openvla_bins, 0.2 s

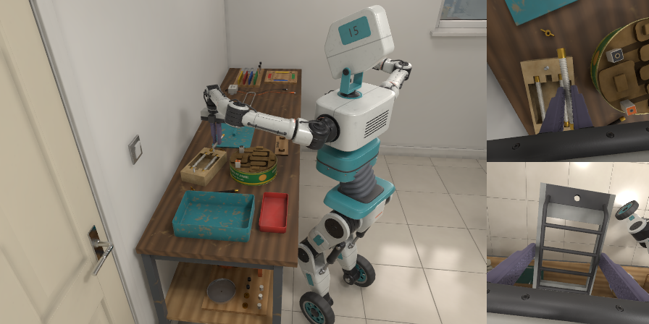R 597 -382 2145, 3 84 55, -21 54 -82, 120. L -128 -101 1778, 3 84 54, 94 16 -31, 13. Base. Camera 1025, -3 -84 -54

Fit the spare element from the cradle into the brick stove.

128 128 128 128 128 128 218 98 141 116 129 134 130 16 128 128 128
